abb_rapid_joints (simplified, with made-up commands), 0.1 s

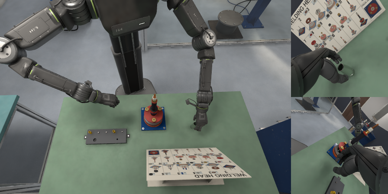R joints 83 74 -124 121 94 -25 -43, 348 -220 204, 0 0 -100, 25 97 0, 14, tips 13 26 104, 20 53 105, 5 52 105, -9 34 55, -18 33 50. L joints 47 30 -75 55 54 -26 14, 603 201 67, 0 -1 -100, -94 34 0, 44, tips 13 -11 105, 20 -68 105, 5 -68 105, -8 -34 56, -18 -33 50. Torso joints 857. Base. Camera 741 -161 936, -44 15 -89, 37 93 -2
T_ROB_R: MoveAbsJ [82.9,73.9,-123.5,121.0,94.1,-25.0,-43.4], v10, fine, tool0;
T_ROB_R: g_MoveTo 14.2;
T_ROB_R: Set_thumb [12.6,25.6,104.5];
T_ROB_R: Set_index [20.2,52.6,105.0];
T_ROB_R: Set_middle [5.2,52.1,105.4];
T_ROB_R: Set_ring [-8.6,33.6,55.4];
T_ROB_R: Set_little [-18.1,32.7,49.7];
T_ROB_L: MoveAbsJ [46.6,30.0,-75.3,55.4,53.6,-26.0,14.3], v10, fine, tool0;
T_ROB_L: g_MoveTo 44.1;
T_ROB_L: Set_thumb [12.7,-10.9,104.5];
T_ROB_L: Set_index [19.8,-67.6,105.3];
T_ROB_L: Set_middle [5.3,-67.5,105.5];
T_ROB_L: Set_ring [-8.2,-33.6,55.5];
T_ROB_L: Set_little [-17.8,-32.7,50.3];
Set_torso [857.4];
Set_base [0.0,0.0,0.0];

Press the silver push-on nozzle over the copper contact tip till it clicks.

T_ROB_R: g_MoveTo 14.1;
T_ROB_R: Set_thumb [13.0,24.8,104.0];
T_ROB_R: Set_middle [5.2,52.5,105.5];
T_ROB_R: Set_ring [-8.7,34.3,54.8];
T_ROB_R: Set_little [-17.1,32.5,49.3];
T_ROB_L: MoveAbsJ [45.9,26.0,-76.1,47.2,58.4,-22.0,8.3], v400, fine, tool0;
T_ROB_L: g_MoveTo 44.3;
T_ROB_L: Set_thumb [12.8,-10.9,104.7];
T_ROB_L: Set_index [19.8,-68.0,105.4];
T_ROB_L: Set_middle [5.2,-67.8,105.7];
T_ROB_L: Set_ring [-8.2,-33.6,55.6];
T_ROB_L: Set_little [-17.6,-32.7,50.4];
Set_base [0.2,0.1,0.0];
